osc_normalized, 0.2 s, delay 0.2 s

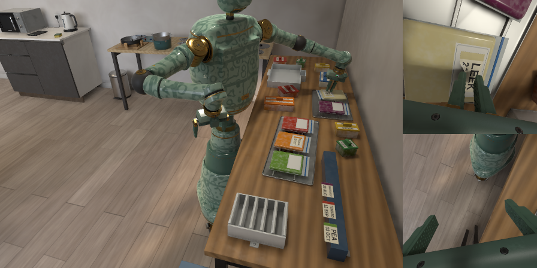R 294 -397 1094, -31 14 -94, 42 91 0, 110. L 306 647 920, -17 -13 -98, -79 -57 22, 14. Base. Camera 988 -1024 1702, -64 54 -55, 67 74 -6

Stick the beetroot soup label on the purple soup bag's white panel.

[0.000, 0.000, 0.000, 0.000, 0.000, 0.000, -1.00, -0.003, -0.004, 0.150, 0.000, 0.000, 0.000, 0.74, 0.000, 0.000, 0.000]
